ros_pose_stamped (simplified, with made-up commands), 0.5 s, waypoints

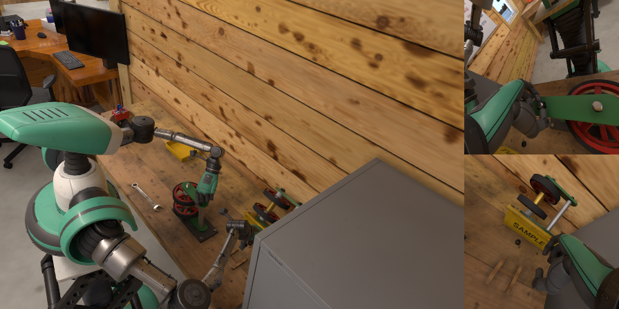R 543 -222 120, -3 1 -100, 98 19 -2, 17, tips 17 25 107, 17 69 108, 6 44 74, -10 40 66, -21 39 60. L 452 22 176, 0 1 -100, 76 64 0, 6, tips 19 -34 106, 17 -65 108, 7 -45 63, -10 -42 56, -22 -42 51. Base. Camera 6 -877 1218, 42 67 -62, 87 -49 7
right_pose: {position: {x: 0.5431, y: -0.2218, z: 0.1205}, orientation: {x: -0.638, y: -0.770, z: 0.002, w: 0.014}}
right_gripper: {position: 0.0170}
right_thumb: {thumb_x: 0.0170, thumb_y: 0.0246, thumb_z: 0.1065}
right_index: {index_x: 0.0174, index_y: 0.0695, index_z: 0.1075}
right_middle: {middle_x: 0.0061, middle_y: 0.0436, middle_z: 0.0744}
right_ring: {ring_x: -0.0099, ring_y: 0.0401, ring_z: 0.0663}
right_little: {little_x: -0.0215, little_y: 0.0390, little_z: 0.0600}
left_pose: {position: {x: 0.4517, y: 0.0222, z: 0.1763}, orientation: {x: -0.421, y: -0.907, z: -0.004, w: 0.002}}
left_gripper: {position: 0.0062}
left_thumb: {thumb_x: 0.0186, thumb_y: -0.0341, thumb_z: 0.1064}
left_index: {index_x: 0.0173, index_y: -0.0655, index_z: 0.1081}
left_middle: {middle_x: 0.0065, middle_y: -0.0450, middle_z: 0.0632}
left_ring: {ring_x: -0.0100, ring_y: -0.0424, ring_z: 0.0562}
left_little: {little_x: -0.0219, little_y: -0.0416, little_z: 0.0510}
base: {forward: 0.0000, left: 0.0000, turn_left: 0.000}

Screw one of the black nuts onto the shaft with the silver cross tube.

right_pose: {position: {x: 0.5420, y: -0.2200, z: 0.1218}, orientation: {x: -0.638, y: -0.770, z: 0.003, w: 0.013}}
right_gripper: {position: 0.0171}
right_thumb: {thumb_x: 0.0170, thumb_y: 0.0244, thumb_z: 0.1066}
right_index: {index_x: 0.0174, index_y: 0.0696, index_z: 0.1076}
right_middle: {middle_x: 0.0068, middle_y: 0.0436, middle_z: 0.0741}
right_ring: {ring_x: -0.0100, ring_y: 0.0401, ring_z: 0.0656}
right_little: {little_x: -0.0213, little_y: 0.0391, little_z: 0.0601}
left_pose: {position: {x: 0.4481, y: 0.0292, z: 0.1751}, orientation: {x: -0.429, y: -0.903, z: -0.005, w: 0.003}}
left_gripper: {position: 0.0133}
left_thumb: {thumb_x: 0.0196, thumb_y: -0.0286, thumb_z: 0.1064}
left_index: {index_x: 0.0173, index_y: -0.0705, index_z: 0.1080}
left_middle: {middle_x: 0.0065, middle_y: -0.0445, middle_z: 0.0636}
left_ring: {ring_x: -0.0094, ring_y: -0.0421, ring_z: 0.0562}
left_little: {little_x: -0.0214, little_y: -0.0416, little_z: 0.0509}
base: {forward: -0.0003, left: 0.0005, turn_left: 0.001}
